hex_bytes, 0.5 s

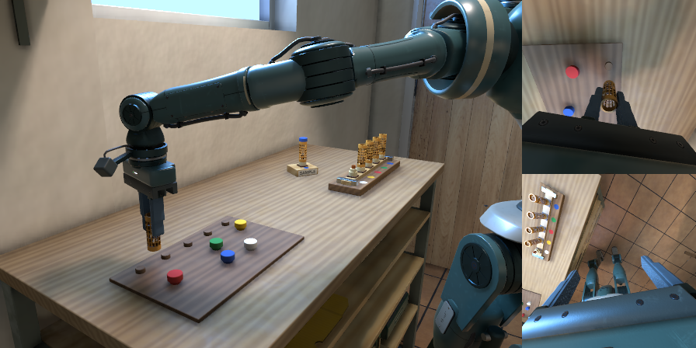R 661 16 1157, 0 100 0, 100 0 9, 110. L -197 308 683, -1 100 1, -67 -1 74, 24. Base. Camera 392, 0 29 96, 100 0 0

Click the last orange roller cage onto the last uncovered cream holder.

80080080080080080000021C8FA78380F7FB9F7CEE800800800
